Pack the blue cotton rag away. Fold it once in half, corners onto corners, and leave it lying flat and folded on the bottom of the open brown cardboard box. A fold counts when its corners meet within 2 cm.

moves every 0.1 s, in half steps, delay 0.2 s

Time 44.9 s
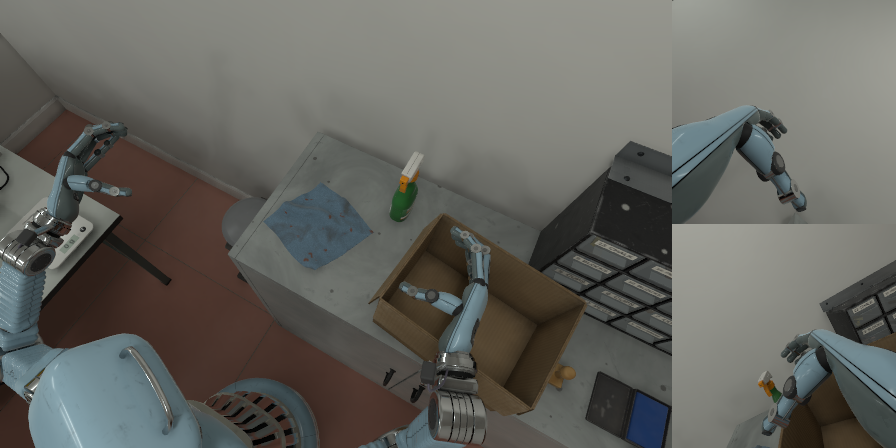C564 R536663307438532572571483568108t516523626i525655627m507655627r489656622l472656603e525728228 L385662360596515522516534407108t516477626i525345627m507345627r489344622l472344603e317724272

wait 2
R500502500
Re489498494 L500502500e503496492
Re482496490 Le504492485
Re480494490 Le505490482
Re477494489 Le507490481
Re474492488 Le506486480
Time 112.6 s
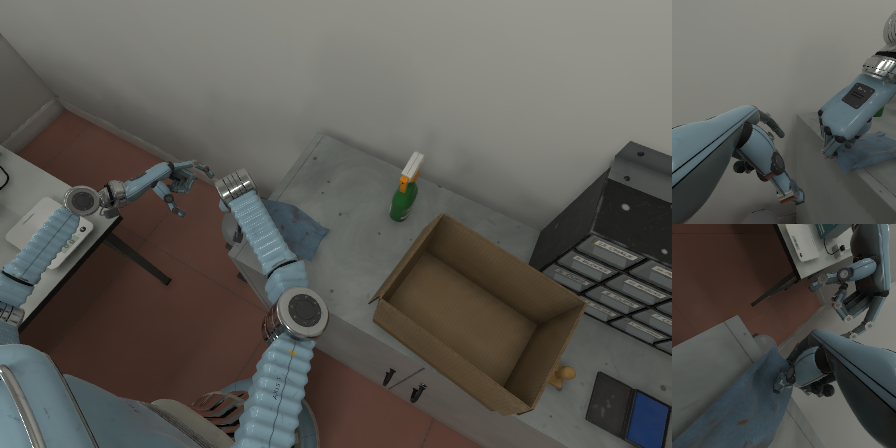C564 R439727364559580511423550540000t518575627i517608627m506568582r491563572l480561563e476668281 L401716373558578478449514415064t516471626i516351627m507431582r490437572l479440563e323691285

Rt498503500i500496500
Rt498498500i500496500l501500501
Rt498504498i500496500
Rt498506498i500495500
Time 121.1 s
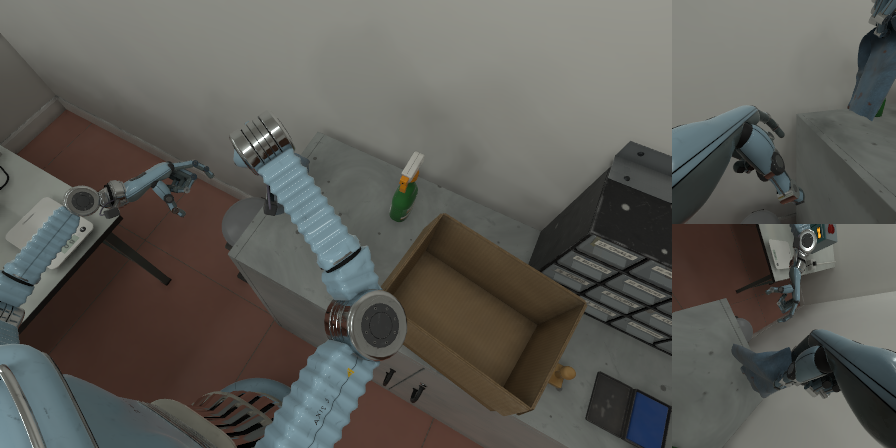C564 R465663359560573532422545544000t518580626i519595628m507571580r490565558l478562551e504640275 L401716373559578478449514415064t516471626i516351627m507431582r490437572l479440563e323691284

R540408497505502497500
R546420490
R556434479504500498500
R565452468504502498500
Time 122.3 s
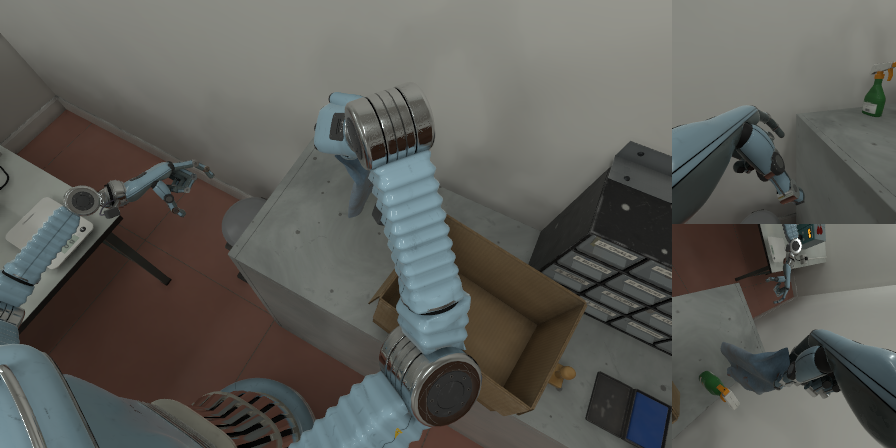C564 R507626339563569536425543550000t518580626i519595628m507571580r490565558l478562551e523626257 L401716373559578478449514415064t516471626i516351627m507431582r490437572l479440563e323691285

R586496434
R584500435497504499500
R585498437
R585496437
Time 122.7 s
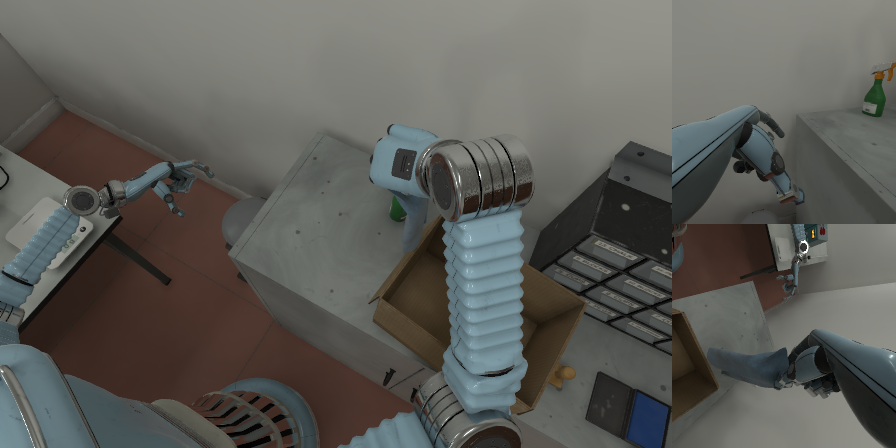C564 R527625325563568536425542551000t518580626i519595628m507571580r490565558l478562551e532628243 L401716373558578478449514415064t516471626i516351627m507431582r490437572l479440563e323691285

R586496434500502500500
R586498434502504499500
R585498437499504498500
R585496437499504498500
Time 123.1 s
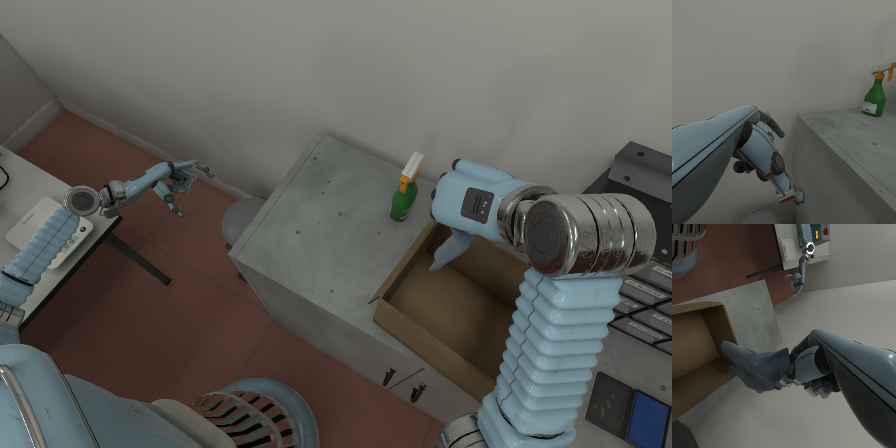C564 R546624311564568535426542552000t518580626i519595628m507571580r490565558l478562551e536628231 L401716373559578478449514415064t516471626i516351627m507431582r490437572l479440563e323691285

R585498437
R584498435
R578496440499504498500
R548498465
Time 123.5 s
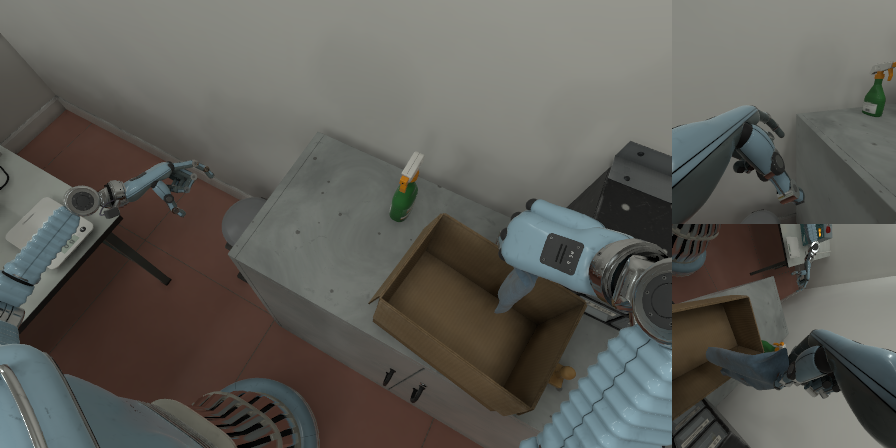C564 R565624296565568534427542554000t518580626i519595628m507571580r490565558l478562551e538627222 L401716373559578478449514415064t516471626i516351627m507431582r490437572l479440563e323691285

R515498489
hold
hold
hold
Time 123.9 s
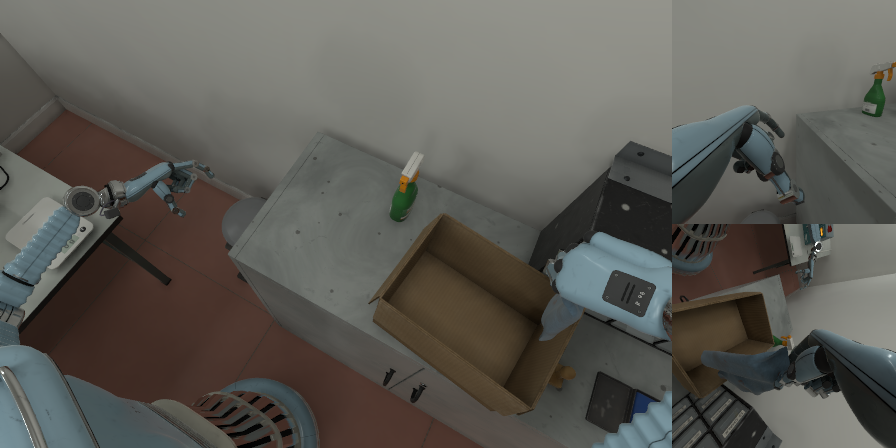C564 R577624288565568533428542555000t518580626i519595628m507571580r490565558l478562551e538624219 L402716373558578478449514415064t516471626i516351627m507431582r490437572l479440563e323691285

hold
hold
hold
hold
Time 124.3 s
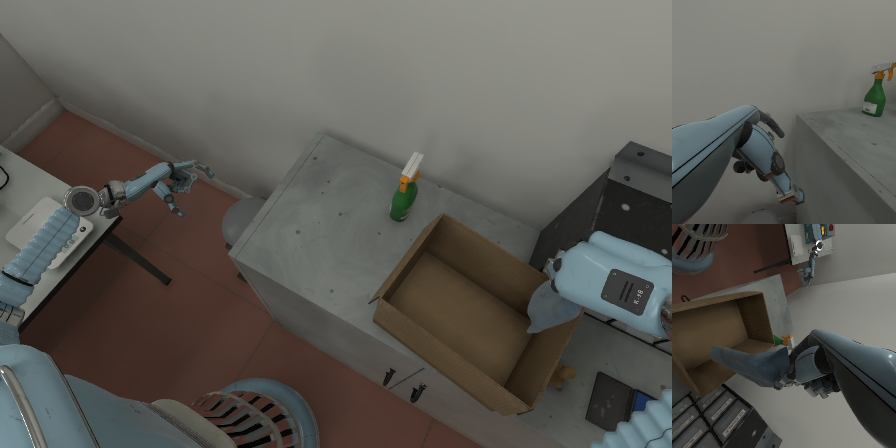C564 R577624288566568533428543555000t518580626i519595628m507571580r490565558l478562551e538624219 L401716373558578478449514415064t516471626i516351627m507431582r490437572l479440563e323691285

R500500500
hold
hold
hold
